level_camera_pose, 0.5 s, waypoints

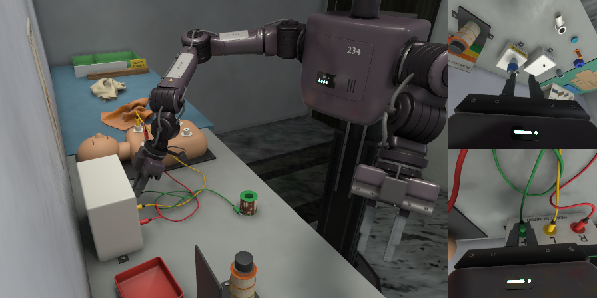R -252 588 800, -45 87 -22, 45 0 -89, 13. L 236 387 380, -25 87 -43, 86 0 -51, 27. Base. Camera 1448, 0 49 87, 100 -1 0
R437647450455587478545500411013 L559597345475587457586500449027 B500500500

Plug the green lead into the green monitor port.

R434647448455586478545500411000
